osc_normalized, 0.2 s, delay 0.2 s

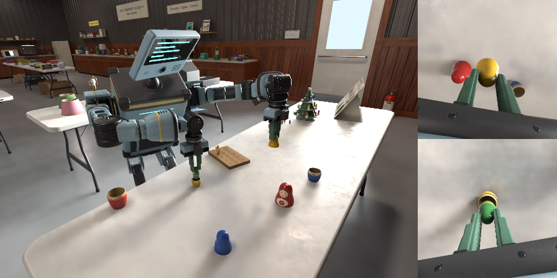R 479 54 93, 0 0 -100, 0 100 0, 21. L 633 341 230, 0 0 -100, -30 95 0, 28. Base. Camera 1275 -304 598, -81 43 -39, 48 88 -3

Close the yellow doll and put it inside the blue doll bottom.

[0.005, 0.002, -0.074, 0.000, 0.000, 0.000, 0.99, 0.000, 0.000, 0.000, 0.000, 0.000, 0.000, 1.00, 0.000, 0.000, 0.000]
